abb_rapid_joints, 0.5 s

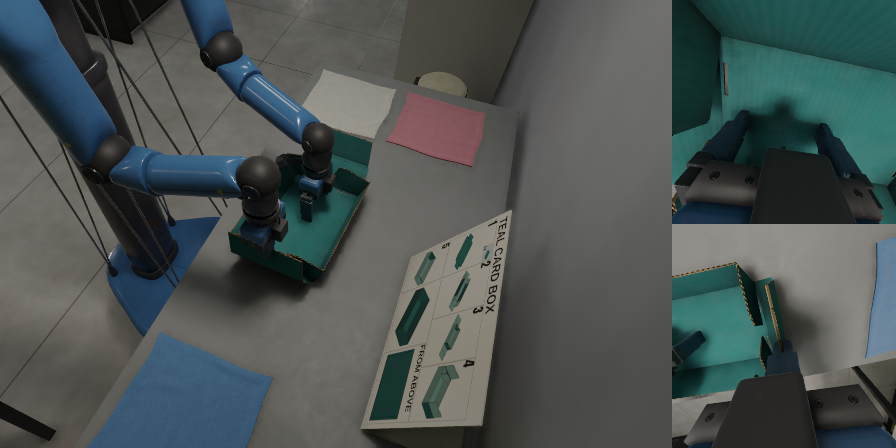R joints -2 6 103 0 -109 6, 460 -202 138, 0 -1 -100, -7 -100 1, 2. L joints -22 13 70 0 -84 18, 477 53 15, 0 0 -100, -7 -100 0, 94. Torso joints 788. Base. Camera 721 -658 934, -15 58 -80, 94 33 6
T_ROB_R: MoveAbsJ [-2.2,5.5,102.9,-0.4,-108.8,6.3], vmax, fine, tool0;
T_ROB_R: g_MoveTo 1.8;
T_ROB_L: MoveAbsJ [-22.2,13.3,70.4,0.0,-83.8,18.3], vmax, fine, tool0;
T_ROB_L: g_MoveTo 93.6;
Set_torso [788.4];
Set_base [0.0,0.0,0.0];

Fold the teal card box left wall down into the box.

T_ROB_R: MoveAbsJ [-7.3,7.1,102.9,0.2,-110.3,11.4], vmax, fine, tool0;
T_ROB_R: g_MoveTo 0.0;
T_ROB_L: MoveAbsJ [-22.3,14.0,67.1,0.0,-81.4,18.5], vmax, fine, tool0;
Set_torso [787.3];
